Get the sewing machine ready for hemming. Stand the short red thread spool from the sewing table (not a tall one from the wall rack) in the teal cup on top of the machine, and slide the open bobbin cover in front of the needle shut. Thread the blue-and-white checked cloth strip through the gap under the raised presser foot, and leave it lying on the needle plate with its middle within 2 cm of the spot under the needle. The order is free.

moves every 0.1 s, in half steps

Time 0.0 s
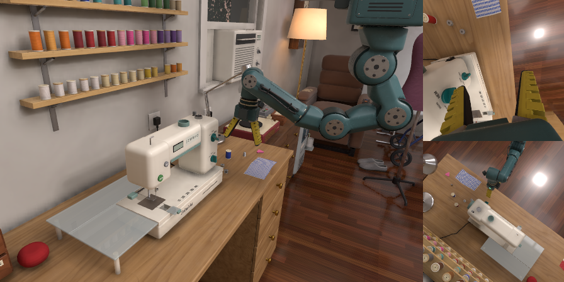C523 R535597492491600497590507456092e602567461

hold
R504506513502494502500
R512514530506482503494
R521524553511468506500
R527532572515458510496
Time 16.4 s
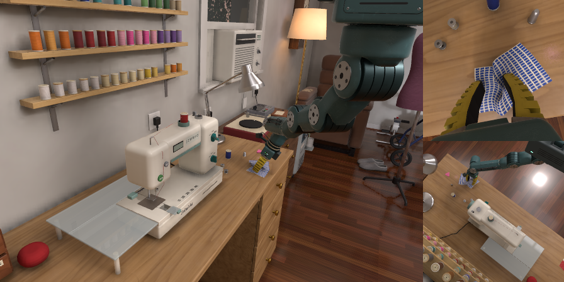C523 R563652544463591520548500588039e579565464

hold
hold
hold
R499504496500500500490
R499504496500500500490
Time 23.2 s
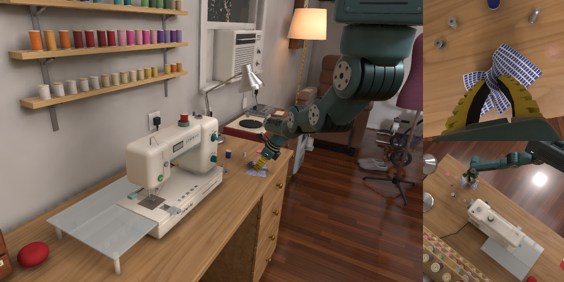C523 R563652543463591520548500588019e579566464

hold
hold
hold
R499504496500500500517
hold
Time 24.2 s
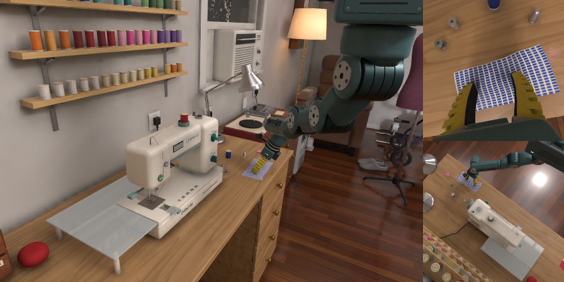C523 R563652543463591521548500588069e579566464

R500508498
hold
hold
R500506498
hold
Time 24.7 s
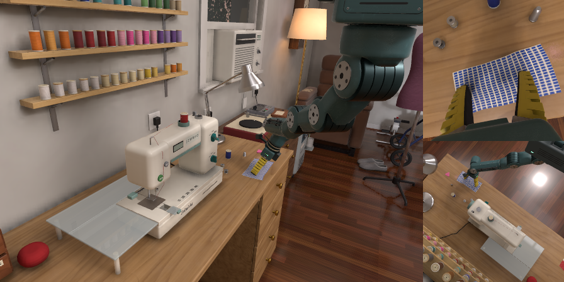C523 R563653543463591520548500588087e579566464

hold
R497494496
R491484491500498500497
R485486488500494500508
R482498487500492500500
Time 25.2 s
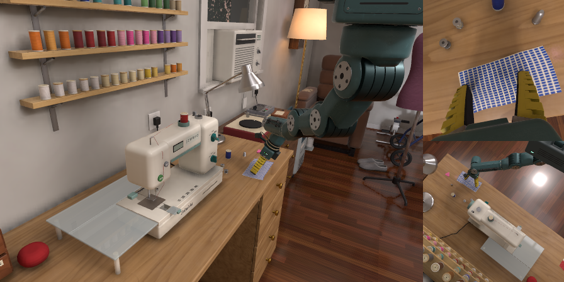C523 R561651541463591519546500589085e579568461

R487510492500494500500
R495516495
R500510500
hold
hold
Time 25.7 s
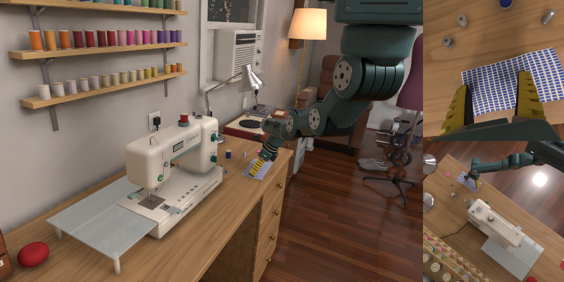C523 R559653540462591519544500590086e578568461

R500504498500500500490
R500502498500500500490
R500500498500500500490
R502502498500500500490
R502502498500500500490
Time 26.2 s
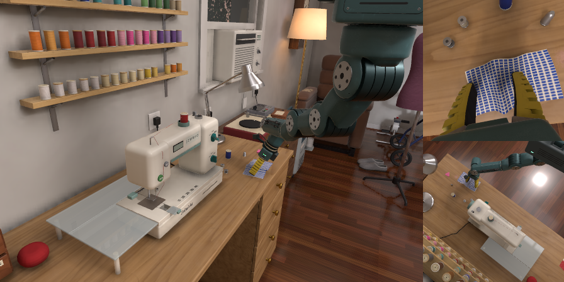C523 R559652541462591519544500590067e578568461

R500502498500500500490
R501502496500500500490
R500504498500500500490
R500504498500500500490
R500504498500500500490
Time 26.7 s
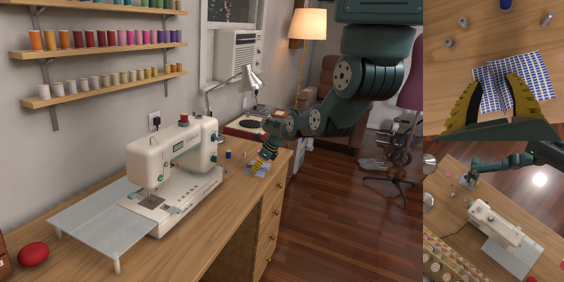C523 R559652541462591519543500590047e578568461

hold
hold
R502504498500500500490
R502504498500500500490
R500504498498500500490
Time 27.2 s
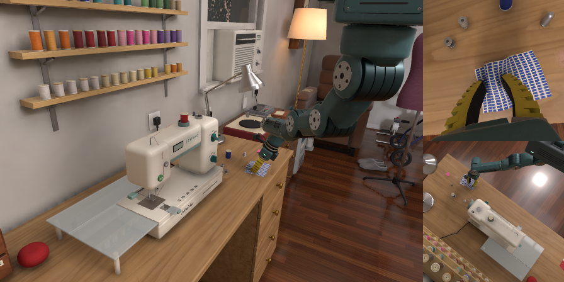C523 R559652541462591519543500590033e578568461

R500504498498500500494
hold
hold
R501502496500500500490
R501504496500500500490
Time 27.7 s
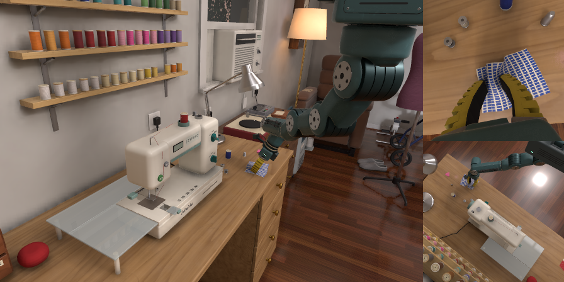C523 R559652540462591518543500590029e578568461

R500504498500502500490
R500504500500502500494
R500504498500500500500
hold
hold
R500502498500500500491
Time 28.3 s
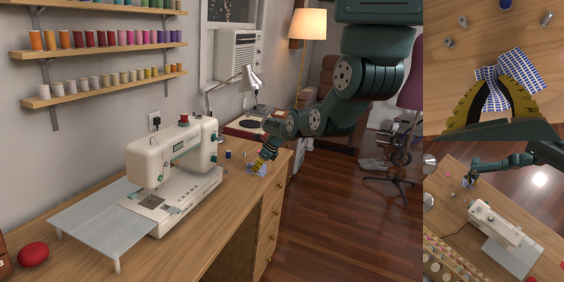C523 R559652541462591519544500590018e578568461

R500504498500500500491
R500504498500500500494
R501504496498500500494
R501504496498500500494
R501506496
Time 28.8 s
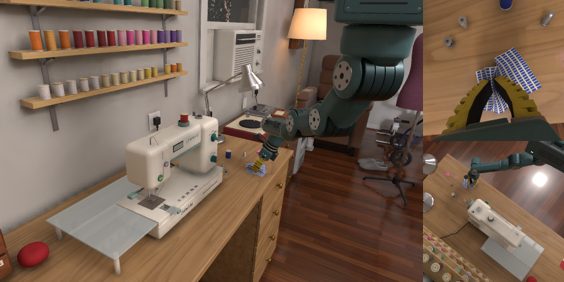C523 R559652540462591518543500590004e578568461

hold
hold
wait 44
R499480496
R497456492
R494436487
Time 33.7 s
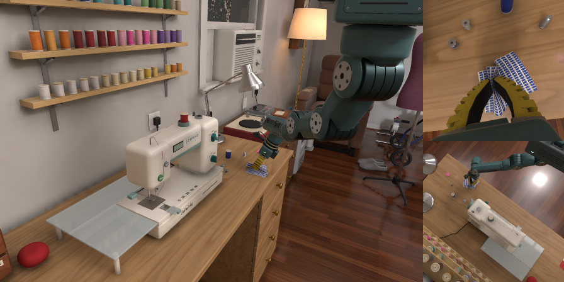C523 R559648539462591518544500590003e578569458

R488426484502502502500
R483414476501504504500
R478406465501504504500
R475402460501504506500
R470404454501504506500
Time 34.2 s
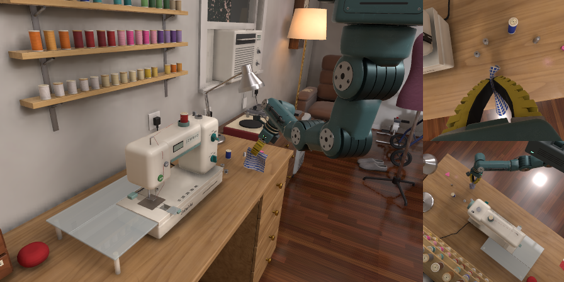C523 R555627533461590521546499589002e579572444

R463416443501504506500
R455430429501504504500
R448450418499502504500
R443466414
R442482409
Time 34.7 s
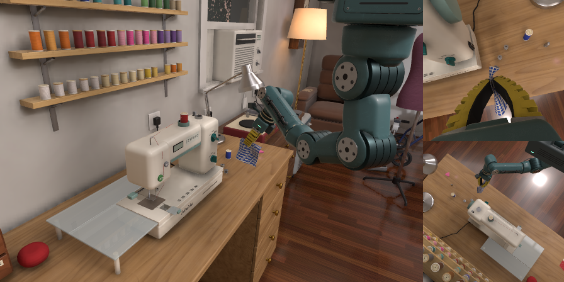C523 R543608512458588524550499587002e579574426

R440492407
R440496405
R438496405
R438496405
R440496407
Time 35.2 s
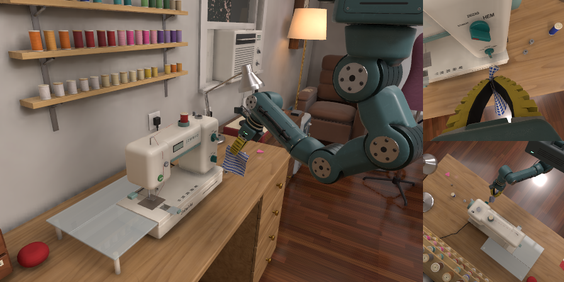C523 R527606487458588524550499587002e583577408

R440498407500500502500
R440498405
R440498405
R440498407
R440498407
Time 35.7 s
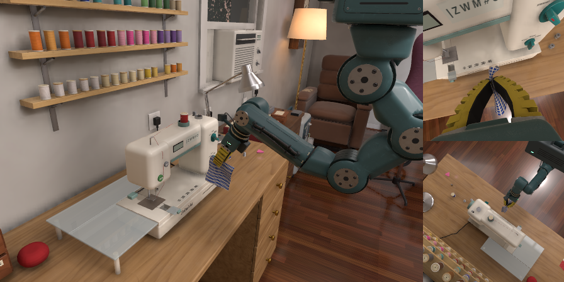C523 R511606462458587525550499587002e590578401

R440498407
R440498407
R440498405
R440498405
R440496407
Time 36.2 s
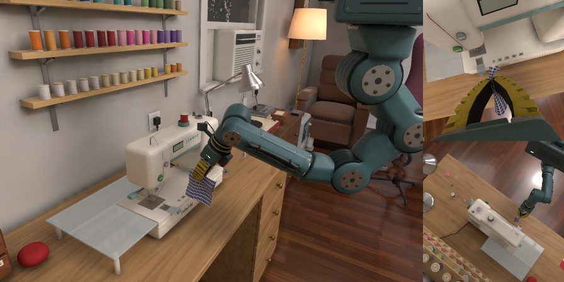C523 R497605439458587525550499587002e588578403

R438496409
R435498413
R424498423498500500500
R413498438498500498500
R400498464496498497500
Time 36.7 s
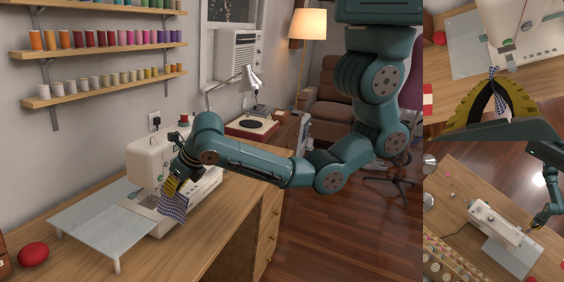C523 R477605414459588525550499586002e571577399

R394502490496498497500
R395502518496500497500
R398502539496500497500
R406502552496498497500
R416504553498498498500
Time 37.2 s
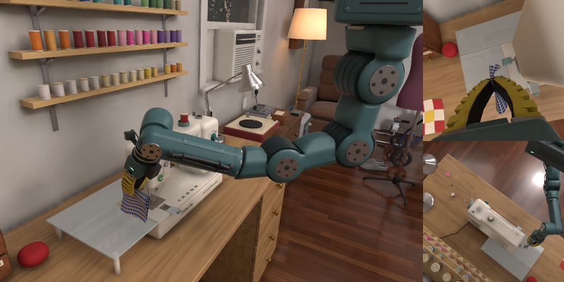C523 R452605417462590522550500587002e544568398

R438504544498500498500
R458502531
R479500519
hold
hold
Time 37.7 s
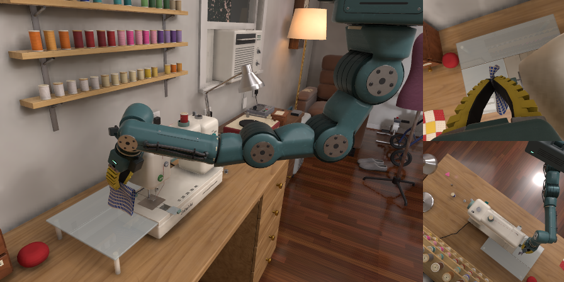C523 R439606425464591521550500587002e533561401

hold
hold
hold
hold
R500502502
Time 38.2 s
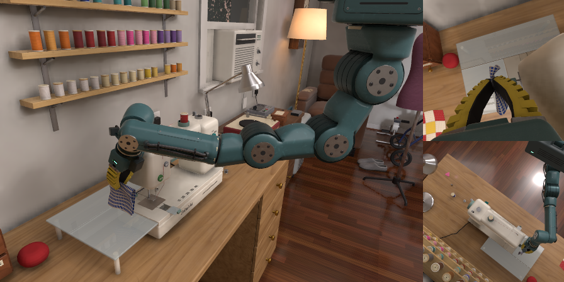C523 R439606425463591521550500587002e533562401

hold
hold
hold
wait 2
R497518494
R492538487
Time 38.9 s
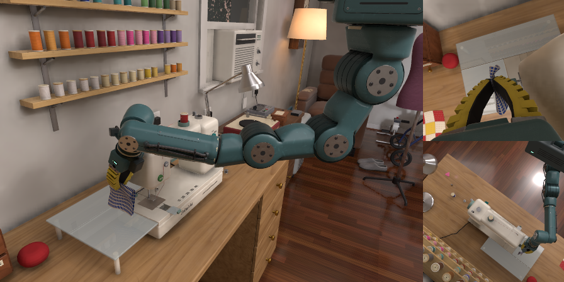C523 R439607425463591521550500587002e533562401

R485554474
R478560465
R476562456
R476560456
R480552465
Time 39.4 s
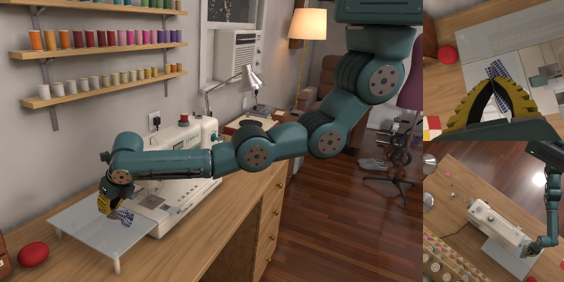C523 R433623416464591521550500587002e528562396

R489544478e481490489
R499536496e494500499
R505528511e503512506
R511524520
R510518517500500500516
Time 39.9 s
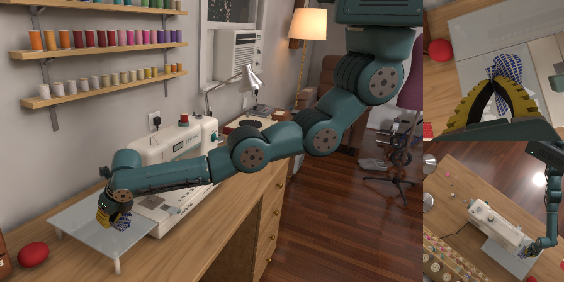C523 R433632416464591521550500587002e526563396

R505512509
R502506500500500500533
R501506496
R501506496500500500527
R501506494
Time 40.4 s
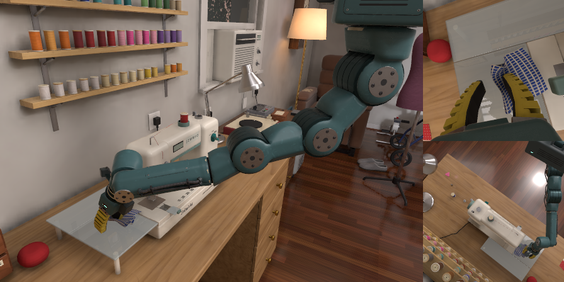C523 R433633416463590521550500587045e526563396

R501506494500500498527
R499508492
R497508492498500500524
R499508492
R499508494
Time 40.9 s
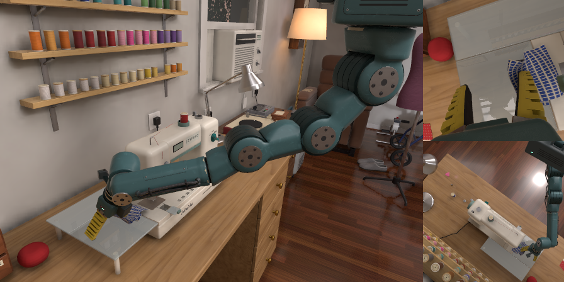C523 R432634414464591521550500587088e525562395

hold
R500506498
hold
hold
hold
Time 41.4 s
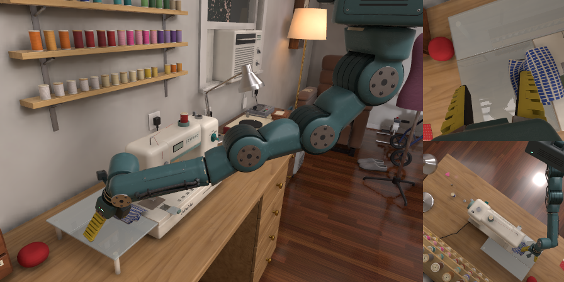C523 R432634413464591522550500587088e524561395

hold
R497502492501500504488
R494500485505500509477
R492498481505500511500
R492498481504498513471
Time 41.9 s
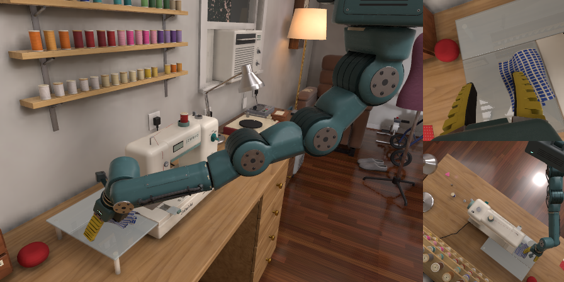C523 R430633411459588525550499587064e526563393

R492502481504500513500
R492504481505500511486
R490504481505500511500
R494500483505500511496
R501484496503500508500
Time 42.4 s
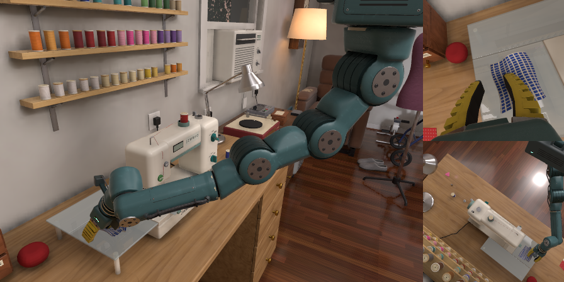C523 R428632407451582529550500587044e529567391

R507468511503500506500
R516466532505500509500
R524482550505500509500
R525496552505500507500
R515500538503500506500
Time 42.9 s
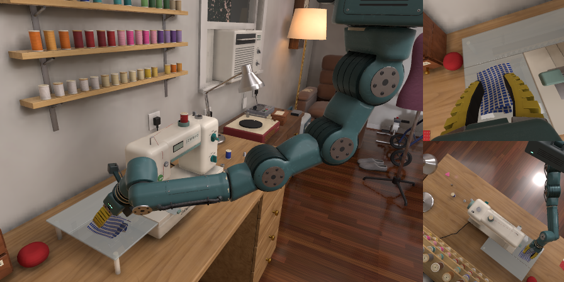C523 R433627416445577532550500587044e538573395

R508500519
hold
hold
hold
hold
hold
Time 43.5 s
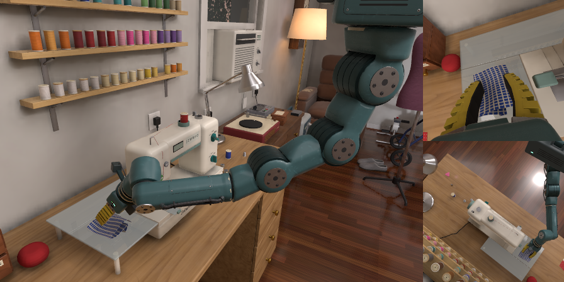C523 R434627418444577532550500587044e540575396

R497514506
R497528510
R499530508
R498522502
R492512487
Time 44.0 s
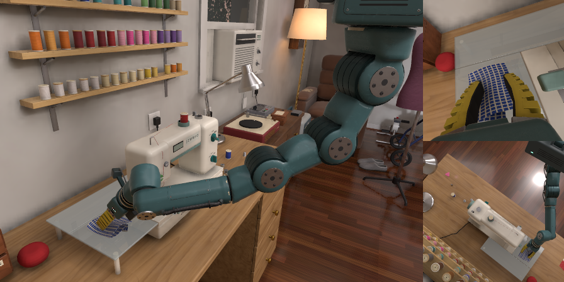C523 R433632419444577532550500587044e538575396

R483504474
R479504461
R478504457
R478504457
R479504459
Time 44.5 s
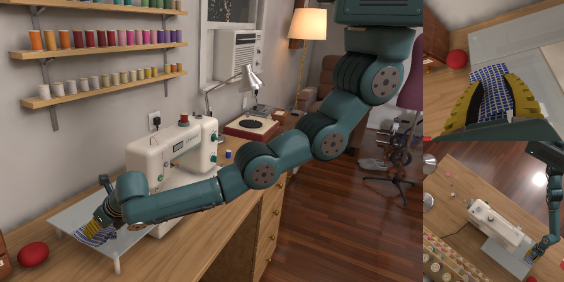C523 R427632410444577532550500587044e532570392

R479504461
R479504461
R479504461
R481504463500500500500
R489502476
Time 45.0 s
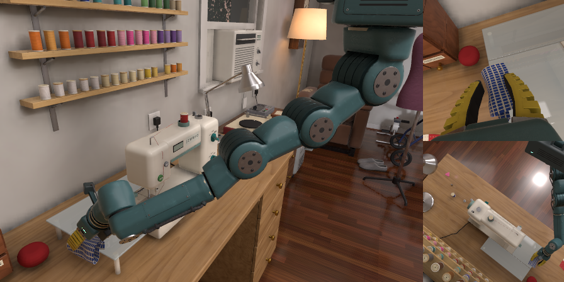C523 R421632399444576533550499587044e522561386

hold
hold
hold
hold
hold
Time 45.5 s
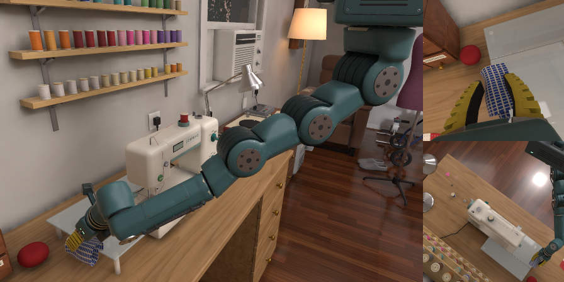C523 R421632399444577532550500587044e521559385

Re510522501
Re516540502
Re518546502
R500500500e514544502
Re510538501
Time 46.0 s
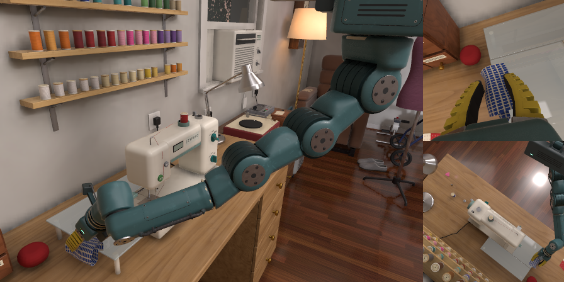C523 R421632399444577532550500587044e524568386

Re508530501
Re506522501
Re504518501
Re502514500
Re502512500
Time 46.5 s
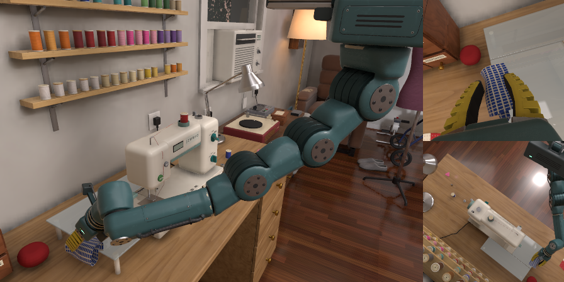C523 R421632399444577532550500587044e526574386

Re502510500
Re502508500
Re500506500
Re500506500
Re500506500
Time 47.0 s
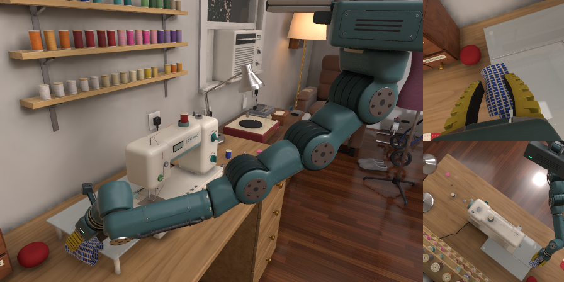C523 R421632399444577532550500587044e526576386

Re504516501
R500502500e504524501
Re504524501
hold
hold
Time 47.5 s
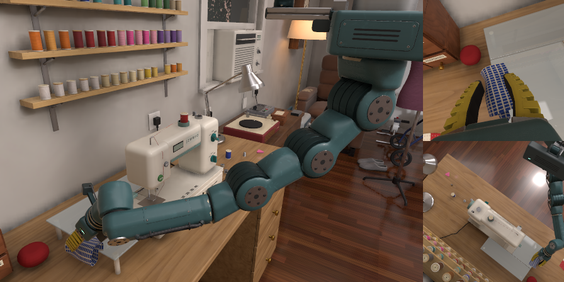C523 R421632399444577532550500587044e527581386

hold
hold
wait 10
R493502489
R489502480
hold
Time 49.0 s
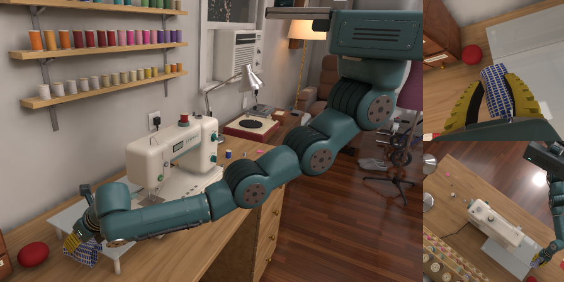C523 R420632397444577532550500587044e525578385

R499504496
hold
R500502500
hold
hold
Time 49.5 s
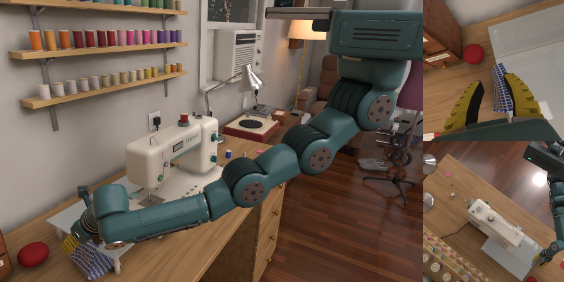C523 R420633396444577532550500587044e525577385

R505500509494500503500
R510498517487500508500
R517498526485500510500
R518498529485500510500
R525500540491500509500
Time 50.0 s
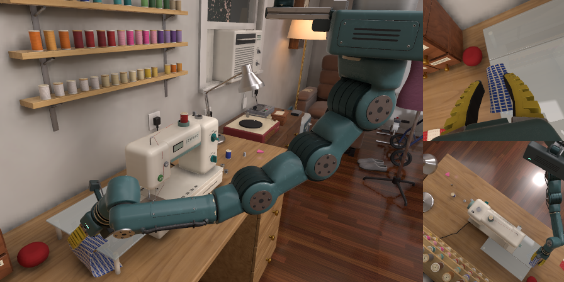C523 R422632400440576526550510586044e531586389

R532500551499500508500
R535502553505500507500
R534504551509502505500
R529504540516502502500
R526506530522502501500
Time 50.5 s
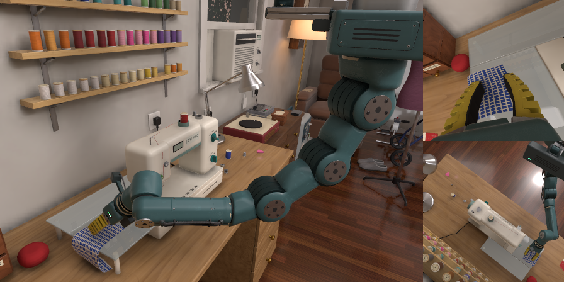C523 R431632413436571529549510586044e542595395

R527506526524502505500
R532504531521502511500
R540504534516500514500
R546502534512500516500
R550502533509500511500
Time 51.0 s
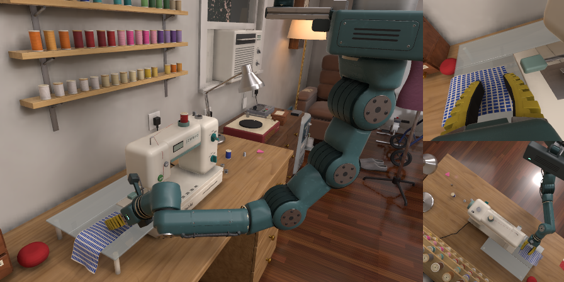C523 R440632421430559540550500587044e554603397

R552502531505500509500
R545502528
R535502525504502503500
R518502517502502502500
hold
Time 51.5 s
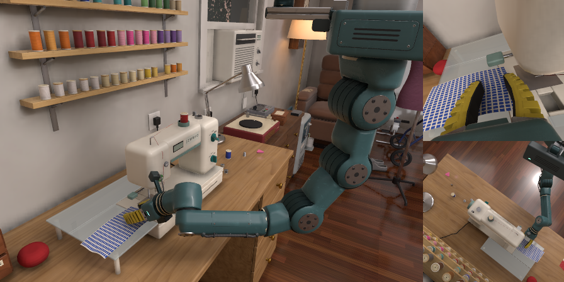C523 R449632427427555542550500587044e565607400

hold
hold
R498488488497500494500
R489476474493500489500
R472474456490500483500
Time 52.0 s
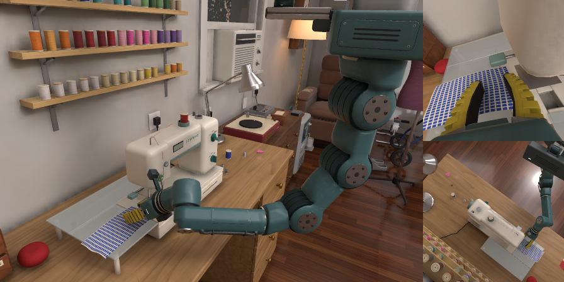C523 R449631426429557541550500587044e563606399

R459484442487500476503
R449492427484500472500
R448500422482500471500
R455506431485500476500
R466514449490500483500
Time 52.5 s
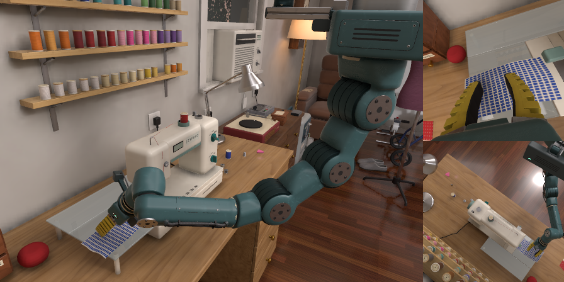C523 R437629407445577532550500587048e542594392

R482522471493500489500
R493524489497500496497
R500516498
R502508500
hold
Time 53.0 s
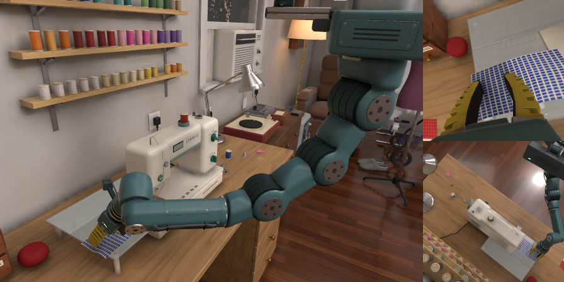C523 R434633403449581530550500586046e537590390

hold
hold
hold
R491504521503498504500
R483504540507500511500
